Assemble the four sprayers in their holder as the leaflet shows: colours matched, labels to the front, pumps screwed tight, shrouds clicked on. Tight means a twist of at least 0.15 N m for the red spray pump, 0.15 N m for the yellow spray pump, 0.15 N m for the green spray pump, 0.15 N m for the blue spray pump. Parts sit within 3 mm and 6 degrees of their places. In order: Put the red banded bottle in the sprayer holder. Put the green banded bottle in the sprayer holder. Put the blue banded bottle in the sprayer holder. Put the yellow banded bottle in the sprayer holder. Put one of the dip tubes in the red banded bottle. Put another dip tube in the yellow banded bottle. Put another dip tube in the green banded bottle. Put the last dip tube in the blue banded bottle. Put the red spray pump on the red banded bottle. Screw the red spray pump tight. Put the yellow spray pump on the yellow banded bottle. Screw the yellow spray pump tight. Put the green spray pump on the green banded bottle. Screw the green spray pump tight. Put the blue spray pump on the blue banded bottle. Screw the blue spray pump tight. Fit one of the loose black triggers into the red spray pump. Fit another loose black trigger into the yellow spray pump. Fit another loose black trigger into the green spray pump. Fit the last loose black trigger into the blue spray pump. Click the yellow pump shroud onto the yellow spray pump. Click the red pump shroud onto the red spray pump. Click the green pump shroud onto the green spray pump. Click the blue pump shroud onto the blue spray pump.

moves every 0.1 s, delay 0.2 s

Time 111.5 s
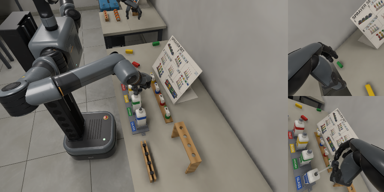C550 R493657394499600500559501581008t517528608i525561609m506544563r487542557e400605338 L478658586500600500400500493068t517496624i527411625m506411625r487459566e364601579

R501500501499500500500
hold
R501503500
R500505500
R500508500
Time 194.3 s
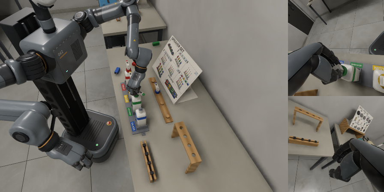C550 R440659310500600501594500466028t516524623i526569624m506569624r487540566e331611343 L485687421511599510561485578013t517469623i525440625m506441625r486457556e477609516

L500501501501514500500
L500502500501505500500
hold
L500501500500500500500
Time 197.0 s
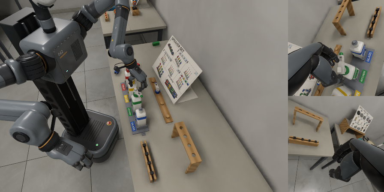C550 R440659310500600501594500466028t516524623i526569624m506569624r487540566e331610343 L486680421478597505406478526037t517480623i526427624m506427624r487460567e467585506

L500500501500452501500e497499476
L499500502500461502500
L499500501500480501500
hold
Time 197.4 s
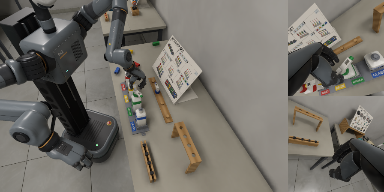C550 R440659310500600501594500466028t516524623i526569624m506569624r487540566e331611343 L487680421479597487415475453037t517480623i526427624m506427624r487460567e466584495

hold
L500506500501501501500t500499500m500501500
L500513500t500496500i500504500m500505500
L500516500
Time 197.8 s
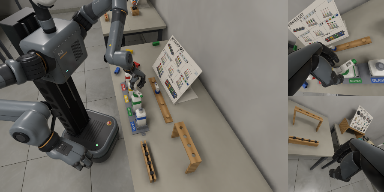C550 R440659310500600501594500466028t516524623i526569624m506569624r487540566e331611343 L487680421481597484425475439037t517480623i526427624m506427624r487460567e466584493

L499515500t500496500m500505500
L499509501t500497500i500504500m500505500
Lt500497500m500505500
Lt500497500i500504500m500505500
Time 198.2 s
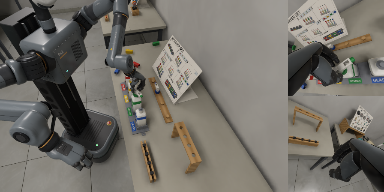C550 R440659310500600501594500466028t516524623i526569624m506569624r487540566e331611343 L487686421480597485425475440029t517476623i526430624m506432624r487460567e468587491

L500500500t500497500i500504500m500505500
Lt500497500i500504500m500505500
L500500500501502500500t500496500i500504500m500505500
L500500500500510500500t500501500i500504500m500500499e499497501
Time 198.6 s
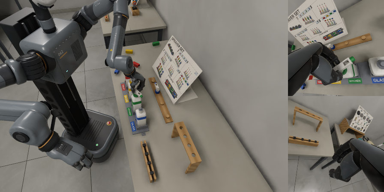C550 R440659310500600501594500466028t516524623i526569624m506569624r487540566e331611343 L486687421480597484425475440021t517473623i525435624m506438625r487460567e468587491

L500500499500520500500i500504500m500499499
L501500498500532500500t500499500i500499500m500501499
L501500498499542501500t501487497i500503499m500507498r500500499
L500500498499547501500t502475493i499508497m500512496r500500497e502501523
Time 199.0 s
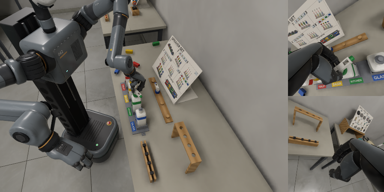C550 R440659310500600501594500466028t516524623i526569624m506569624r487540566e331610343 L487687421478597489416475452018t517474624i525439625m506439624r487460567e468586492

L499500498499549500500t503470489i499515495m500514494
L498500498499549500500r500500497e503504523
L498500498499549501500t502472489i499516494m500515493r500500497
L498500499499550501500r500500497e503506518
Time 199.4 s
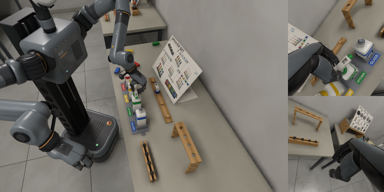C550 R440659310500600501594500466028t516524623i526569624m506569624r487540566e331611343 L487687421475597505405475517014t518470623i525438625m506441624r487460564e469587501

L498500499499549501500r500500497
L497500500500547501500
L497501500500546501500i499514495r500500497
L497501500500546501500e510524510
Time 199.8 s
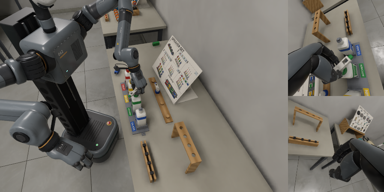C550 R440659310500600501594500466028t516524623i526569624m506569624r487540566e331610343 L486687420486597520443475578014t517470623i525439624m506441624r487460561e470590509

L497500501500546501500
L498500502500548501500r500499498
L498501502500550500500
L498501502500547500500
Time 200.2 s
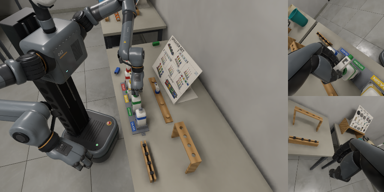C550 R440659310500600501594500466028t516524623i526569624m506569624r487540566e331611343 L485687420502597524507475597014t517470623i525439624m506441624r487460558e474599513

L498500502501542501500r500498499e506516487
L499500502501533500500
L500500501500522500500
L500500501500511500500
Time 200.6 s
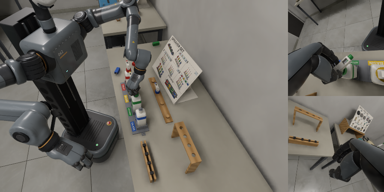C550 R440659310500600501594500466028t516524623i526569624m506569624r487540566e331611343 L485687421517597517568476569013t517470623i525439624m506441624r487458557e478609510

L500500501501504500500
hold
hold
Lt501481494i499510497m500510496
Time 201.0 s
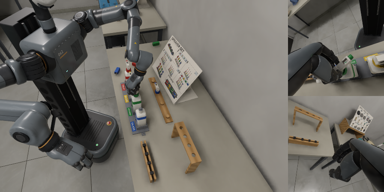C550 R440659310500600501594500466028t516524623i526569624m506569624r487540566e331611343 L485687421520597512581476553013t517470623i525439624m506441624r486457556e478611508

L500499500t500496499i500502499m500503499
L500494500t500501500i500499500m500499500
L500488500500498499500t500501500i500499500m500498500
L501484500500491499500t500501500i500498500m500498500
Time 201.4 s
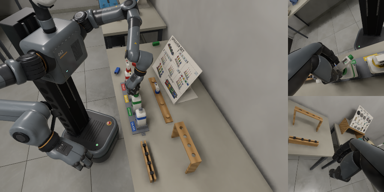C550 R440659310500600501594500466028t516524623i526569624m506569624r487540566e331611343 L485687421520597513581476553015t517471624i525438625m506441624r486457556e478611508

L501484500500480500500t500502500i500497500m500497500e495484509
L501490499500466500500t500506500i501493500m500491500r500501503e493480512
L502497499501455500500t500508500i501491500m500488500r500501505e492480512
L502500499500451500500t500506500r500501505
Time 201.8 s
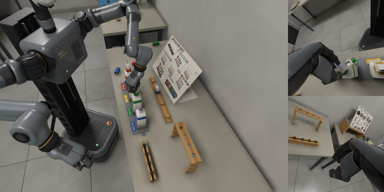C550 R440659310500600501594500466028t516524623i526569624m506569624r487540566e331610343 L485681421518597517567475570020t517473624i525435625m506438625r486457556e477607510

L502499499500450500500m500495500r500501505e489475507
L502499500500451500500m500499500r500501505
L501500500500452499500r500501505
L501500501500451499500e489479494
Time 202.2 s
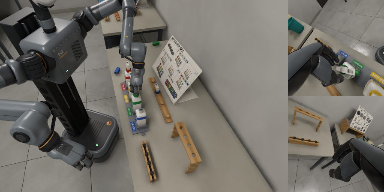C550 R440659310500600501594500466028t516524623i526569624m506569624r487540566e331610343 L486680421500597525502475597036t517480624i526427625m506427625r487459562e473597514

L502500501500450499500
L502500501500450500500
L502500501500450500500e496489483
L502501501501450499500
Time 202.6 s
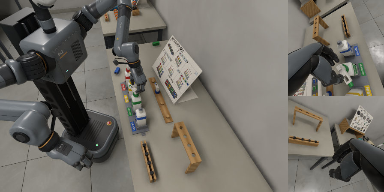C550 R440659310500600501594500466028t516524623i526569624m506569624r487540566e331611343 L486680421483597519435475572037t517480624i526427625m506427625r487459566e469588512

L501500501501450499500e496492475
L501500501500450500500
L501500501500450500500e495495473
L500500502501452500500
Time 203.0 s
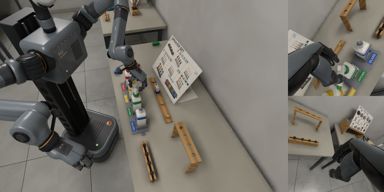C550 R440659310500600501594500466028t516524623i526569624m506569624r487540566e331610343 L486680421475597502404475507037t517480624i526427625m506427625r487459566e467584504

L499499502501456500500
L499500501501472500500
hold
hold
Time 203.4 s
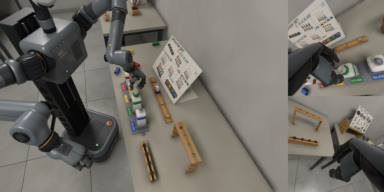C550 R440659310500600501594500466028t516524623i526569624m506569624r487540566e331610343 L487680421479597485421474444037t517480624i526427625m506427625r487459566e466583494

hold
L499507500500495500500t500494500i500505500m500505500
L499514501500491500500
L500516501i500505500m500505500
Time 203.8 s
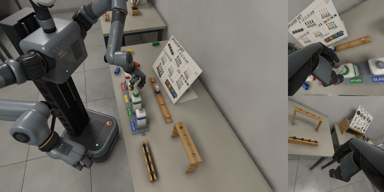C550 R440659310500600501594500466028t516524623i526569624m506569624r487540566e331610343 L487681421480597485424475441037t517480624i526427625m506427625r487459566e466583493

L500514500t500495500i500505500m500505500e501504493
L500509500t500496500i500505500m500505500
Lt500496500i500505500m500505500
Lt500496500i500505500m500505500
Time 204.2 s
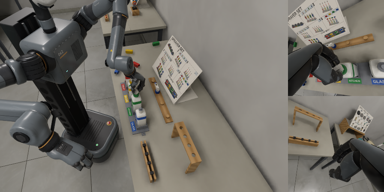C550 R440659310500600501594500466028t516524623i526569624m506569624r487540566e331610343 L486687421480597484428475435023t517473624i525433625m506434625r487459566e467586489

Lt500495500i500505500m500505500
Lt500499500i500501500m500501500
L500500500500501500500t501488496i500505498m500505497r500500499
L500500500500509500500t502477492i499510496m500510495r500500497
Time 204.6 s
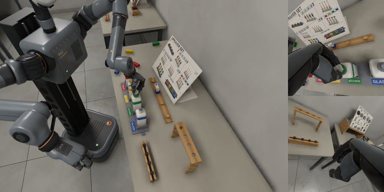C550 R440659310500600501594500466028t516524623i526569624m506569624r487540566e331610343 L487687421481597484428475435017t517471624i525438625m506438625r487459566e467586489

L500500500500520500500t503470487i499514494m500514493
L501500499500533500500t503472489i499515495r500500497
L500500498499543500500t503472489m500514494r500500497e502498519
L499500498499548500500i499515495
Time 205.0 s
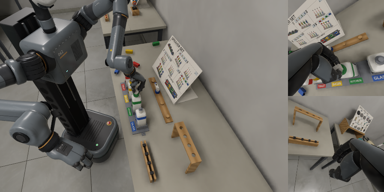C550 R440659310500600501594500466028t516524623i526569624m506569624r487540566e331611343 L487687421478597489415475453013t517468623i525438624m506439624r487459564e467586491

L499500498499550500500r500500497
L499500498499550501500e503504524
L498500498500551501500r500499497
L497500498500551501500e503505518
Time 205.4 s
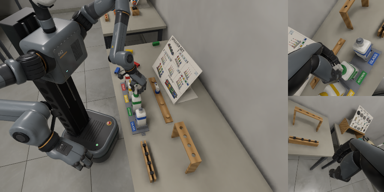C550 R440659310500600501594500466028t516524623i526569624m506569624r487540566e331610343 L487687421476597506406476522013t517468623i525438625m506439624r487459560e468586500

L497500499499550501500
L498500500499547501500r500499498
L498500500500545501500
L497500499500545501500e511525511
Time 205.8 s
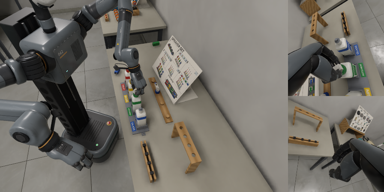C550 R440659310500600501594500466028t516524623i526569624m506569624r487540566e331610343 L486688420488597521448475582013t517468623i525438625m506439624r487458558e470589508

L497500500500547500500e515537514
L498501502500549500500
L499501502500550501500
L498500502501548501500
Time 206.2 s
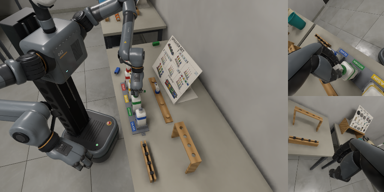C550 R440659310500600501594500466028t516524623i526569624m506569624r487540566e331611343 L485688420505597524513476596013t517468623i525439624m506439624r486457556e474599513

L498500502501544500500
L499500501500535500500e504511488
L499500501500523500500
L499500501501513500500
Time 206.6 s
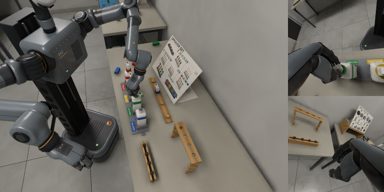C550 R440659310500600501594500466028t516524623i526569624m506569624r487540566e331610343 L485688421519597516571476566013t517468623i525439624m506439624r486457556e478611511

hold
hold
L501500500500500499500t504473489i499514495m500513494
Lt501487496i499507498m500506498
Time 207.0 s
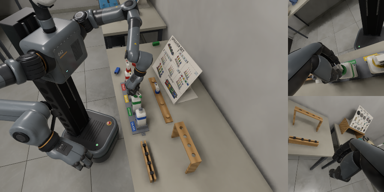C550 R440659310500600501594500466028t516524623i526569624m506569624r487540566e331610343 L485688421521597513581476553013t517468623i525439624m506439624r486457556e479612508

L500498500t500501500i500499500m500501500
L500493500m500499500
L500488500500498500500t500501500i500498500m500498500
L500485500500490500500t500501500i500498500m500497500
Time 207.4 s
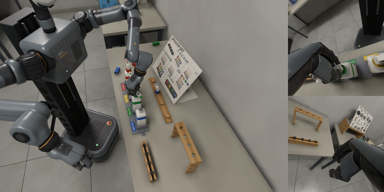C550 R440659310500600501594500466028t516524623i526569624m506569624r487540566e331610343 L485687421521597512581475553016t517470624i525438625m506439625r486457556e479612508

L501484500500480500500t500502500i500497500m500497500e496486508
L501490500500467500500t500508500i501492500m500491500r500501504e494482511
L501497499501455500500t500508500i501492500m500491500r500501505e492480513
L502500499500451500500r500501505
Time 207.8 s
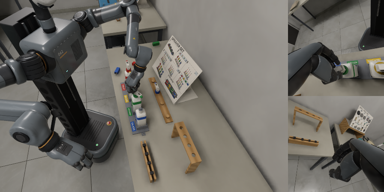C550 R440659310500600501594500466028t516524623i526569624m506569624r487540566e331610343 L485681421518597517567475570021t517472624i525435625m506435625r486457557e478608511

L502500499500450499500r500501506e489475509
L502500500500451500500i500499500r500501505
L502500500499452500500r500501504
L502500501500451499500e491481496
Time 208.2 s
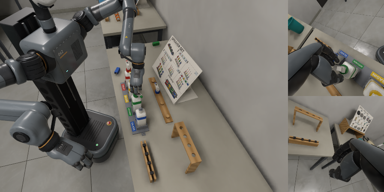C550 R440659310500600501594500466028t516524623i526569624m506569624r487540566e331610343 L486681421501597525502475597036t517479624i526428625m506427625r487459564e474599515

L502500501500450499500r500500501
L502500501500450500500
L501500501500450500500e497490484
L502500501500450499500
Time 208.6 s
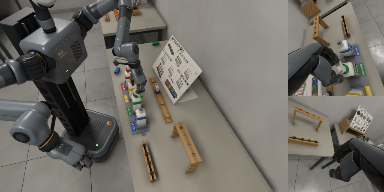C550 R440659310500600501594500466028t516524623i526569624m506569624r487540566e331611343 L486681421484597519435475572036t517480624i526427625m506427625r487460566e470591513

L501500501500450499500e497492477
L501500501500449500500
L501500502501449500500e497495473
L500500502501452500500
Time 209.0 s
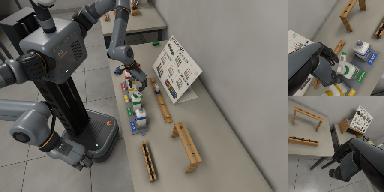C550 R440659310500600501594500466028t516524623i526569624m506569624r487540566e331610343 L486681421475597502403475507036t517480624i526427625m506427625r487460567e469587506

L499500501501457500500
L499500501501473500500e497499485
L500500501500490500500
hold
